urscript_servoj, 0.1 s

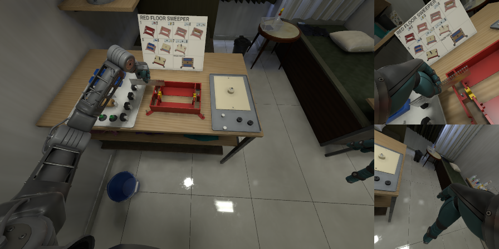R joints 107 92 -89 128 -109 83 -128, 450 -410 1077, -1 0 -100, 96 -29 -1, 96, tips 15 -12 123, 21 106 124, 4 106 125, -13 107 122. L joints 48 44 -27 84 37 -80 28, 669 407 955, 0 0 -100, -97 -24 0, 0, tips 15 -41 124, 23 -55 125, 6 -55 125, -10 -42 57. Torso joints 299. Base. Head 19 61. Camera 222 21 1445, 45 15 -88, 32 -95 0
servoj([1.8734, 1.6026, -1.5567, 2.2287, -1.8944, 1.4407, -2.2284]) # right
rq_move(0) # right
set_thumb([0.015, -0.012, 0.123]) # right
set_index([0.021, 0.106, 0.124]) # right
set_middle([0.004, 0.106, 0.125]) # right
set_ring([-0.013, 0.107, 0.122]) # right
servoj([0.8364, 0.7665, -0.4785, 1.4610, 0.6496, -1.3992, 0.4900]) # left
rq_move(255) # left
set_thumb([0.015, -0.041, 0.124]) # left
set_index([0.023, -0.055, 0.125]) # left
set_middle([0.006, -0.055, 0.125]) # left
set_ring([-0.010, -0.042, 0.057]) # left
set_torso([0.299])
set_base([0.000, 0.000, 0.0000])
set_head([0.3236, 1.0711])

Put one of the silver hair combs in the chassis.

servoj([1.8746, 1.6025, -1.5555, 2.2277, -1.8924, 1.4415, -2.2295]) # right
servoj([0.9033, 0.6593, -0.5468, 1.4489, 0.5762, -1.4501, 0.5643]) # left
set_thumb([0.016, -0.048, 0.121]) # left
set_index([0.023, -0.051, 0.124]) # left
set_middle([0.006, -0.052, 0.124]) # left
